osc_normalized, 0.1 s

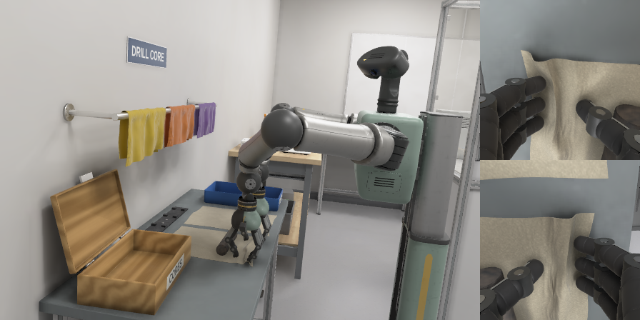R 447 72 18, -1 0 -100, -100 -3 1, 31, tips 0 -26 144, 23 23 146, 0 23 147, -23 23 146. L 446 230 18, -1 -1 -100, 100 2 -1, 30, tips 0 26 145, 23 -23 146, 0 -23 146, -23 -23 147. Base. Camera 209 1459 534, 21 -96 -17, -97 -23 7

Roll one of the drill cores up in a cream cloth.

[0.011, 0.000, 0.000, 0.000, 0.000, 0.000, 0.63, 0.000, 0.009, -0.001, 0.000, -0.009, 0.000, 0.000, -0.009, 0.000, 0.000, -0.010, 0.000, 0.009, 0.000, 0.000, 0.000, 0.000, 0.000, 0.66, 0.000, -0.008, 0.000, 0.000, 0.000, 0.000, 0.000, 0.010, 0.000, 0.000, 0.010, 0.000, 0.000, 0.000, 0.000]
